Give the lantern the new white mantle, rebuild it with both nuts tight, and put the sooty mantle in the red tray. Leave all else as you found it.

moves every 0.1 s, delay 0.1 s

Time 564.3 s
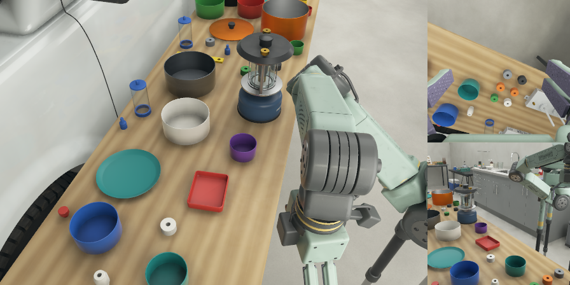C546 R529639316500600500513500401120e547613397

hold
R500497500
R500491500e500491500
R500485500e500484500
R500483500e500482501
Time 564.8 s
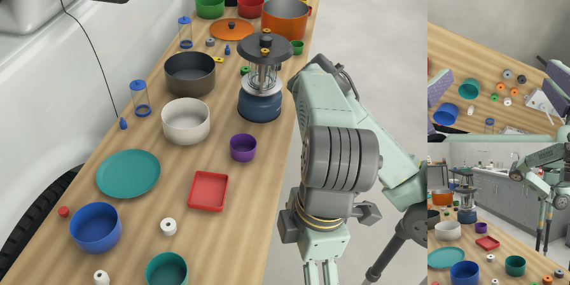C546 R529637316500600500513500401120e547612397

R500489500e500489501
hold
hold
hold
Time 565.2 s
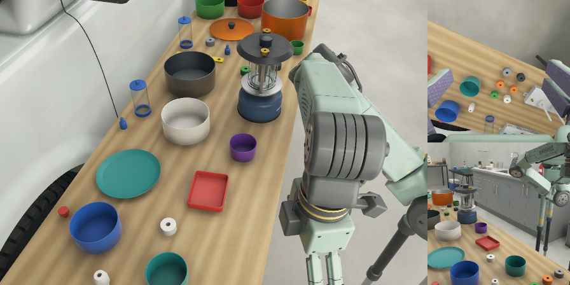C546 R529633316500600500513500401120e547607397

R500500500
hold
B500501498
B502502491
B503504482
B505507471
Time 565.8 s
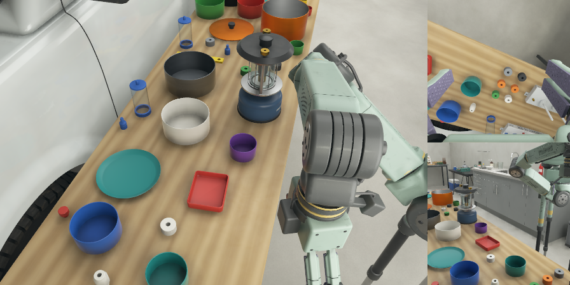C546 R528633317500600500511500401120e548607398

B507510461
B509512452
B511514444
B512515438
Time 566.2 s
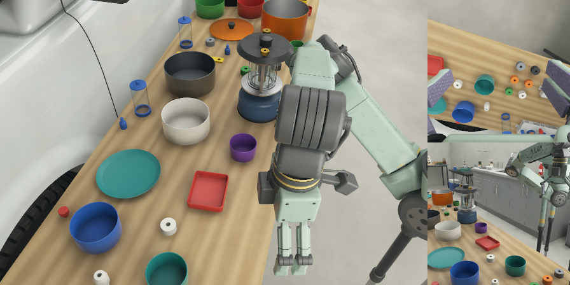C546 R521633329500600500500500400120e550607406

B513517431
B514518424
B515519422
B516520418
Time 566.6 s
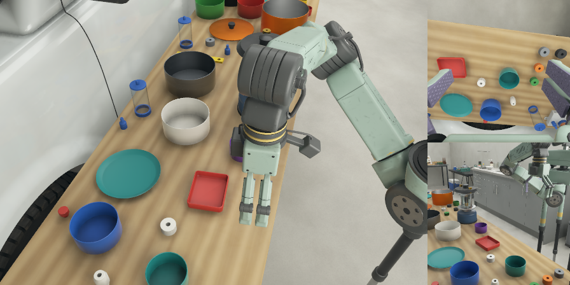C546 R513633351500600500480500402120e556607420

B516520418
B516520417
B516520416
B516519421
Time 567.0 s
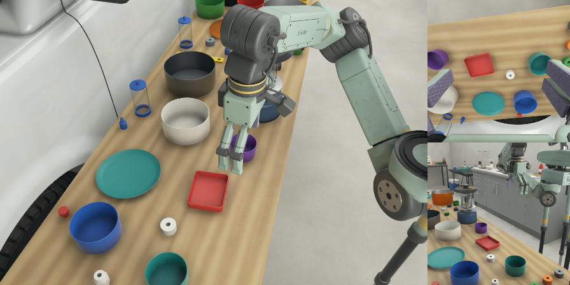C546 R509633379500600500457500410120e567607435

B515518425
B514518428
B512516434
B511514442
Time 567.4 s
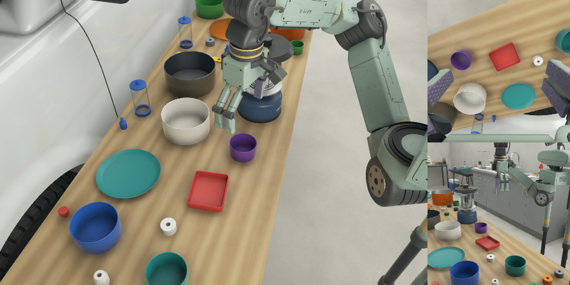C546 R511633404500600500439500421120e580607447

B509512449
B508511457
B506508466
B504506477
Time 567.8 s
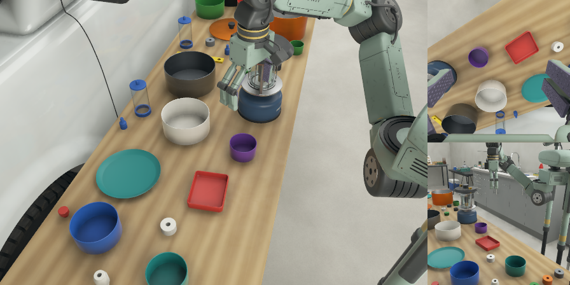C546 R516633419500600500428500430120e591607453

B502503486
hold
hold
hold
hold
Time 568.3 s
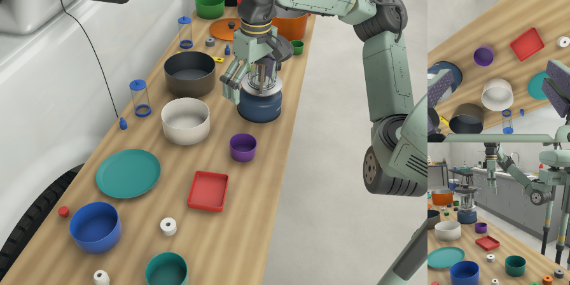C546 R517633423500600500426500433120e594607455

R502500509500504500460
R505501519500510500460
R508501530500515500460
R509502536500518500460
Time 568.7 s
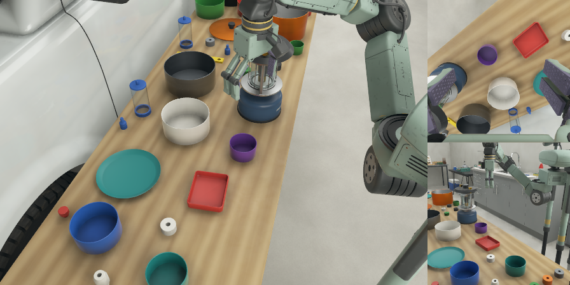C546 R518633428500600500421500439112e596608455

R510502540500520500460
R511502540500520500460
R511501539500520500460e517499497
R510501539500520500460e515498496
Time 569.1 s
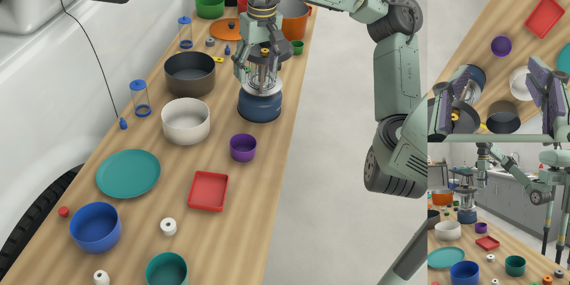C546 R523634444500600499407500463076e604609455

R510501540501520500464e512497496
R510502539501520500500
R510502539501520500500
R510502540501520500500
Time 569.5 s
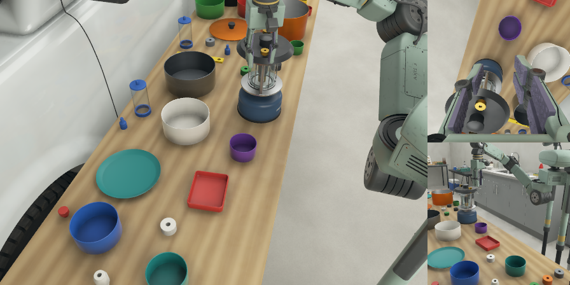C546 R527635460500600500400500492040e609609454

R510501540500520500500
R510501539500519500500
R510502536501518500500
R508502532501516500500
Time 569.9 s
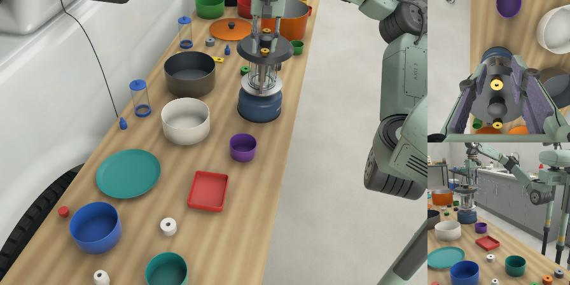C546 R531635477500600499402500519036e611609454

R506501523501512500500
R504500516500512500500
R502500508501526500500
R500500503501543500500e500496498
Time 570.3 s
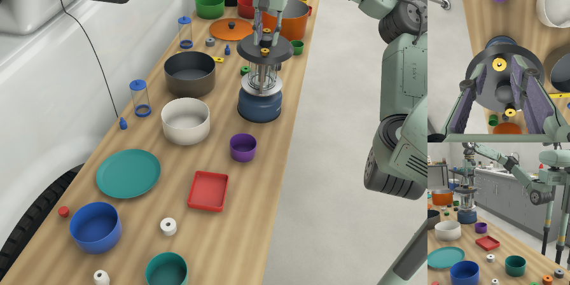C546 R533636485500600499407500536036e610609454

R500500500500554499500e500497498
R500500500500555500500e499501501
R500500500500556500500e500499499
R500500499500556500500e500501500
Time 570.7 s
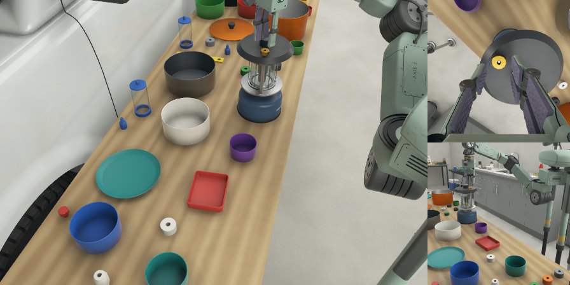C546 R533636486500600500459500591036e610608453

R500500500500555500500e500498499
R500500500500556500500e500500500
R500500500500556500500e500498499
R500500500500556500500e500501501
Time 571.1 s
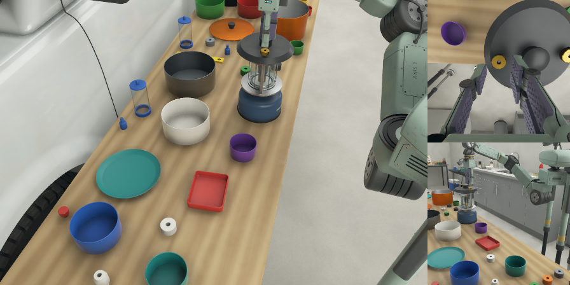C546 R533636486500600500534500594036e610608453

R500500500500556500500e500503502
R500500500500556500500e500502501
R500500500500556500500e500501500
R500500500500556500500e500498499
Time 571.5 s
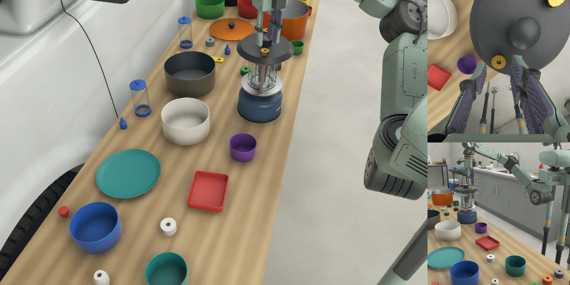C546 R533636486500600500586500551036e610608453

R500500500500556500500e500500500
R500500500500556500500e500499500
R499500500500556500500e500501501
R500500500500552500500e500500500
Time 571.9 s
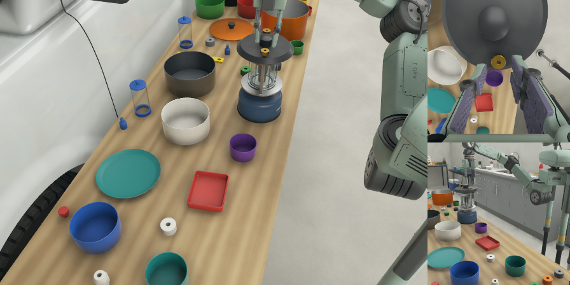C546 R533636486500600500594500465036e610608453

R500500500500535500500
hold
hold
R500500500500500500500
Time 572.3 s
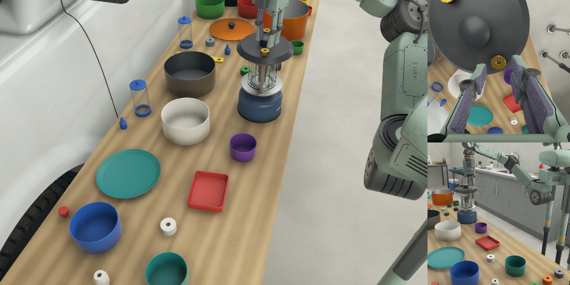C546 R533636486500600500572500431036e610608453

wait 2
R500516500
R499529500
R500528501
R500514501
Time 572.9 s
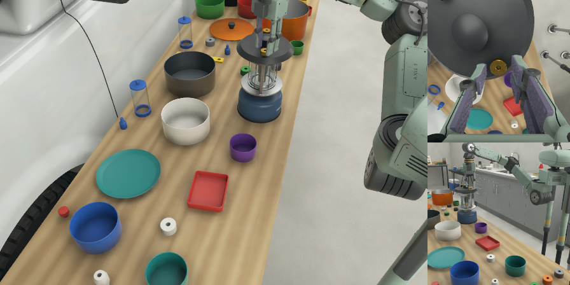C546 R533643486500600500572500431036e612610454

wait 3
R500500500500500500482
hold
R500501500
hold
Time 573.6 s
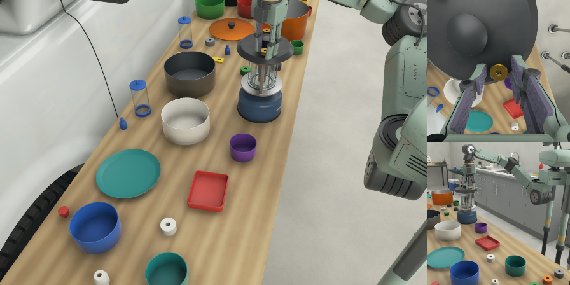C546 R533645486500600500572500431036e613611455

hold
hold
hold
hold
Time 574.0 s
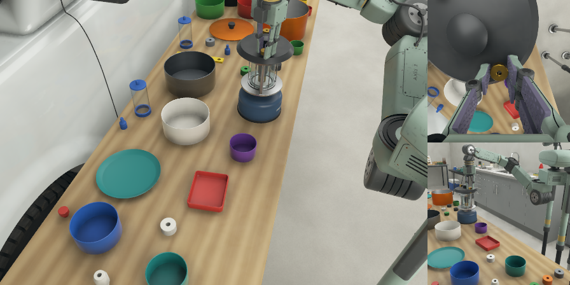C546 R533645486500600500572500431024e613611455

R500500500500500500492
hold
hold
hold
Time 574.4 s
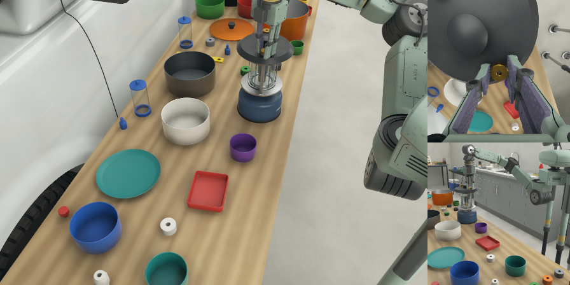C546 R533645486500600500572500431023e613611455

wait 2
R500500500500477500500
R500500500500454500500
R500500500500442500500
R500500500500441500500
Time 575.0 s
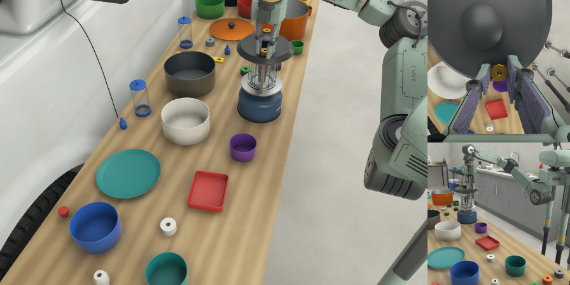C546 R533645486500600500594500465023e613614456

R500500500500441500500e495519511
R500500500500441500508e497513507
R500499500500440500500e499503502
R500499500500441500500e500498499
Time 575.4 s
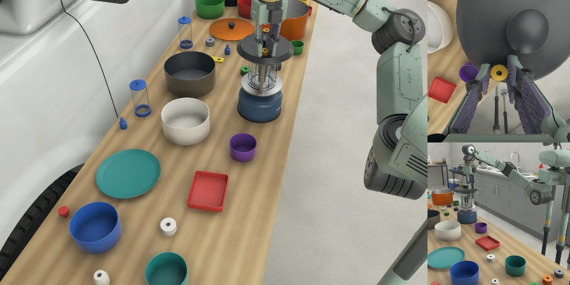C546 R533645486500600500593500536023e611620460

R500499500500441500500e499500500
R500499500500441500500e500499499
R500499500500442500500
R500499500500440500500e501498499
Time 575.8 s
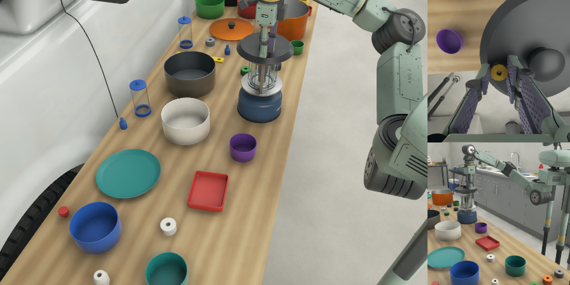C546 R533645486500600500527500596024e611620460

R500499500500440500500
R500499500500441500500e501498499
R500499500500442500500e501499499
R500499500500441500500e502496497
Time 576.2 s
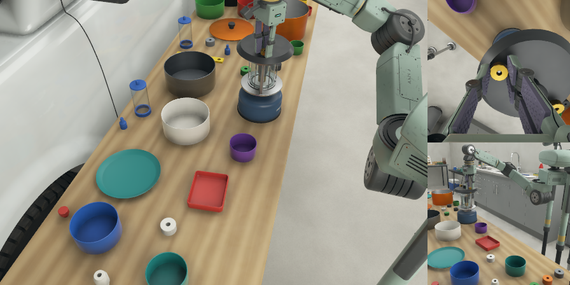C546 R533645486500600500446500584024e611621460

R500499500500442500500e500498499
R500499500500441500500e500500500
R500499500500441500500e500499500
R500499500499441500500
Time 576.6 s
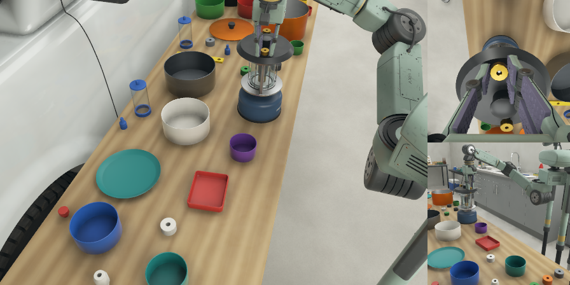C546 R533645486500600500404500527024e612620460

R500499500499440500500e500499499
R500499500500442500500e500499499
R500499500500442500500
R500499500500449500510
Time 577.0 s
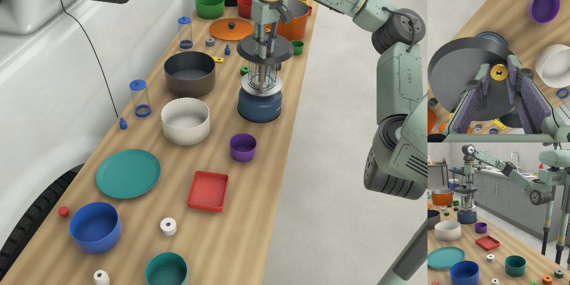C546 R533645486500600500420500439024e611620460

R500499499500486500500
R501499499500530500500
R501499499500554500500
R501499499500561500500
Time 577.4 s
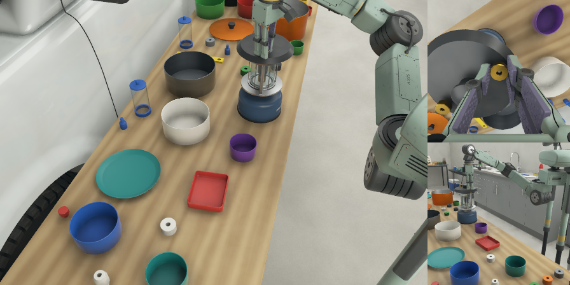C546 R533645486500600500422500437024e611622461

R500500500500561500500e505481490
R500500500500560500500
R500500500500560500500
R500500500500558500500e502491494
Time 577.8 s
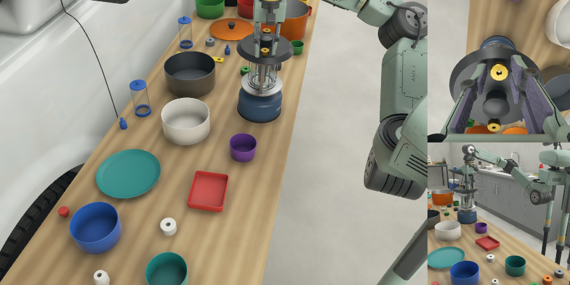C546 R533645486500600500401500517034e613615457

R500500500500559500500e501494496
R500500500500560500500e501499499
R500500500500559500500e501498498
R500500500500560500500e501500499
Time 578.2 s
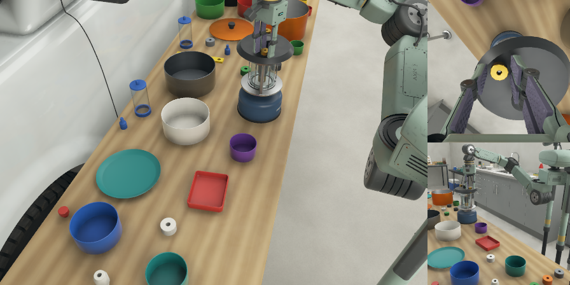C546 R533645486501600500437500578034e613611455

R500500500500560500500e501499499
R500500500500559500500e500504502
R500500500500560500500
R499500500500559500500e500501501
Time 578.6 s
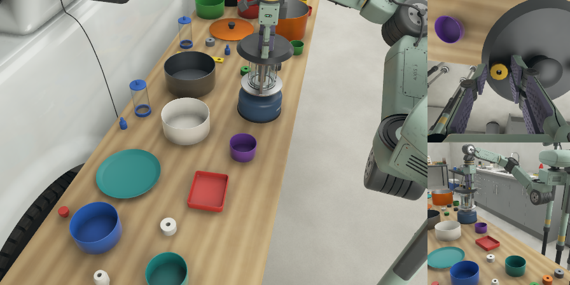C546 R533645486500600500516500599034e613611455

R500499500501560500500e501498499
R500500500500559500500e500503502
R500501500500560500500e500500500
R499500500500560500500e499502502
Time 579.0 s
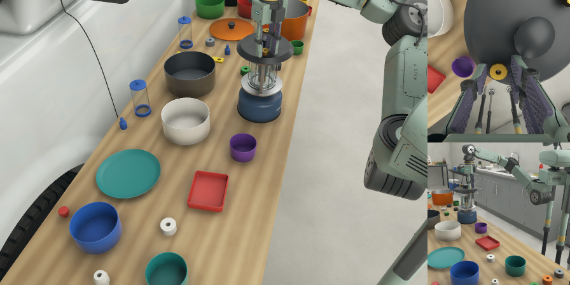C546 R533645486500600500590500545034e613611455

R500500500500559500500e500499499
R500500500500558500500e500501500
R500500501500560500500e500498499
R500500501500559500500e500500500
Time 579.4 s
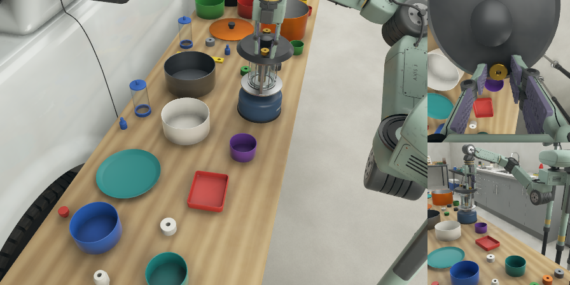C546 R533645486500600500593500464034e613611455

R500500500500560500500e500502501
R500500500500559500500e500501500
R500500500500560500500
R501500500500556500500
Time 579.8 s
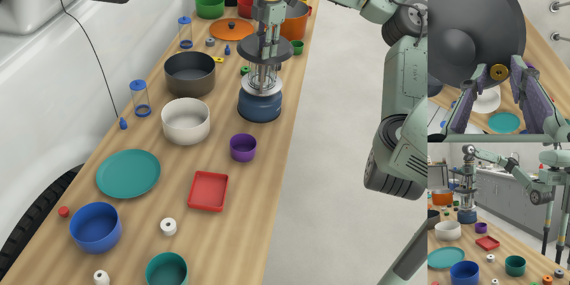C546 R533645486500600500536500407034e613612455

R501499500500537500500
hold
hold
hold
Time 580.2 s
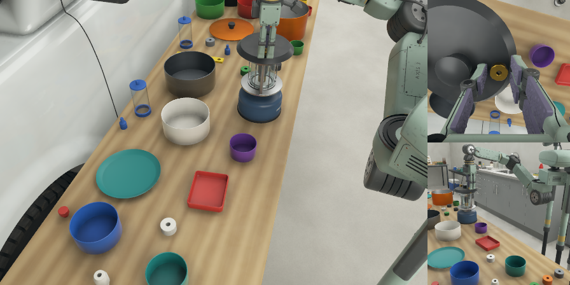C546 R533645486500600500493500400034e613607452

R499500500500477500488
R499501500500454500500e498518512
R499501500500441500500
R500501500500442500500
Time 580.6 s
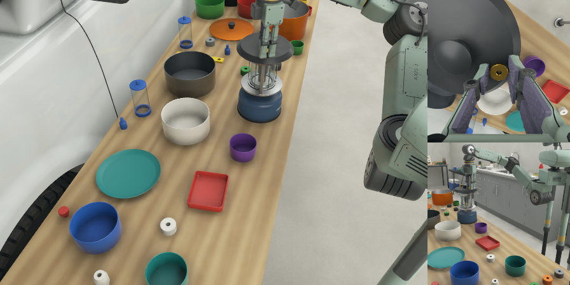C546 R533645486500600500534500406025e613610454

R500500500500442500500
R500500500500441500500
R500500499500441500497
R500500499500442500500e497510506
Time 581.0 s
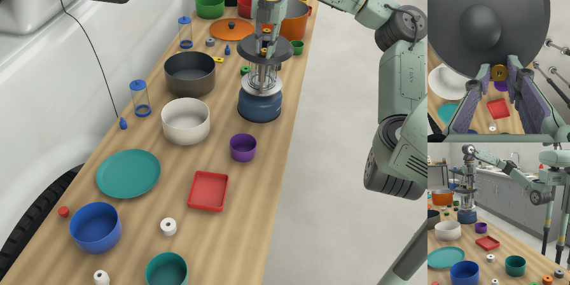C546 R533645486500600500592500462024e612617458

R500500499500441500500e499504503
R500500500500442500500e499502501
R500500500500440500500e500499499
R501500500500441500500
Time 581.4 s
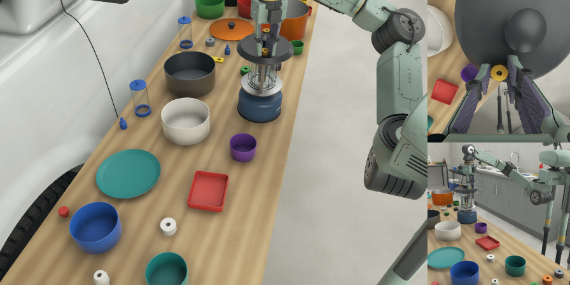C546 R533645486500600500595500532024e611620460

R501500500500440500500e501498499
R501500500500441500500
R500500500500442500500e501496498
R500500500500442500500
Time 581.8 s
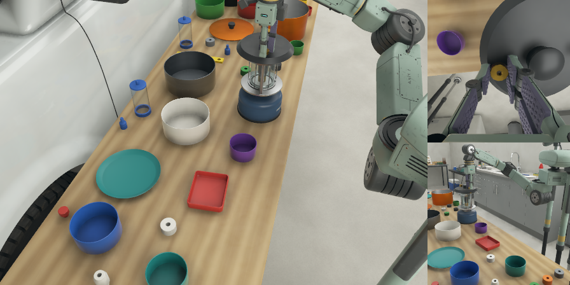C546 R533645486500600500530500595024e611620460

R501500500500441500500e501497499
R501500500500441500500e502498499
R500500500500441500500e500500500
R500500500500440500500e499500500
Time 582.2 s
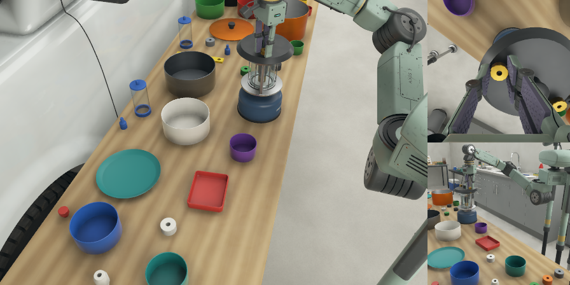C546 R533645486500600500460500592024e612620460

R500500500500440500500
R500500501500441500500e500498499
R500500501500442500500
R500500500500441500500e501495498
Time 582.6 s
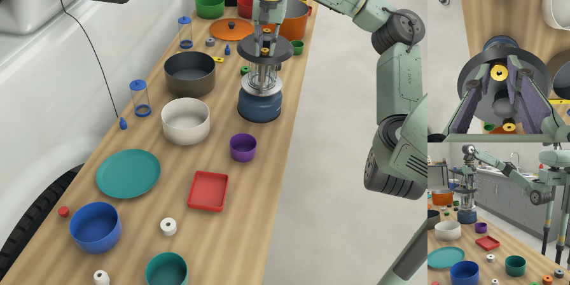C546 R533645486500600500402500522024e611621460

R500500500500440500500
R500500500500441500500e498504503
R500500500500441500500e498501501
R500500500500449500510e499497499
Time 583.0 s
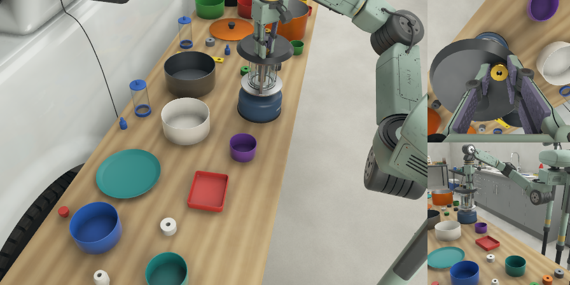C546 R533645486500600500419500442024e611621460

R500500500500488500500
R500500500500530500500
R500499500500554500500
R500499500500559500500
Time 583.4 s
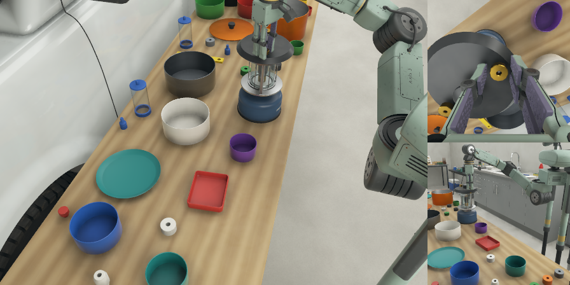C546 R533645486500600500420500441034e612619459

R500500500500560500500e503481489
R500500500500558500500
R500499500500559500500e502491495
R501500500500559500500
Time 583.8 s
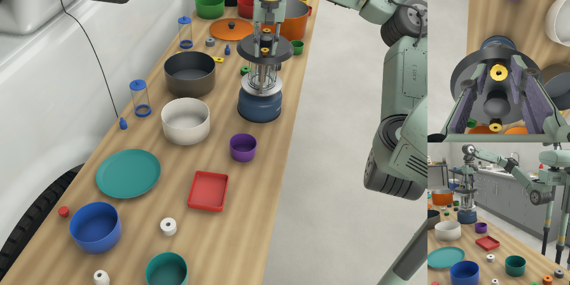C546 R533645486500600500402500520034e613612455

R500501500500559500500e501501500
R500500500500559500500e500502500
R499500500500559500500e500504502
R500500500500559500500e501499499
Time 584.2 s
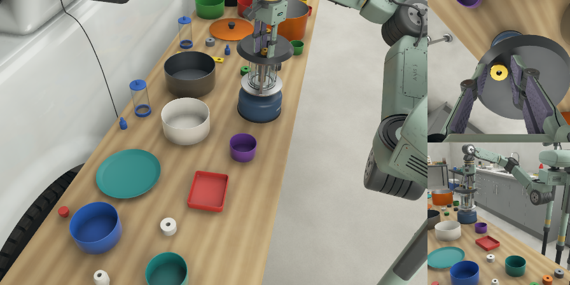C546 R533645486500600500441500581034e613611455

R500500499500559500500e501500500
R500500500500559500500e501499499
R500500500500559500500e500500500
R500500500500560500500e500502501
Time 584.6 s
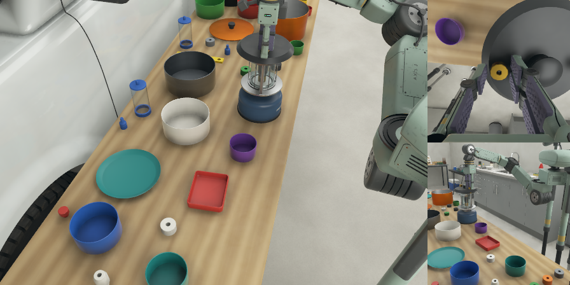C546 R533645486500600500530500596034e613611455

R500500500500560500500e500501501
R499500500500559500500e499500501
R500500500500559500500e499498499
R500500500500559500500e499499500
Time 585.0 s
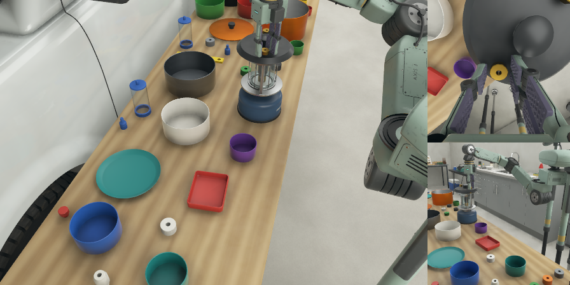C546 R533645486500600500591500541034e613611455

R500500501500559499500e499498499
R500500500500560500500e499502502
R500500500500560500500e500499499
R500500500500559500500e500502501
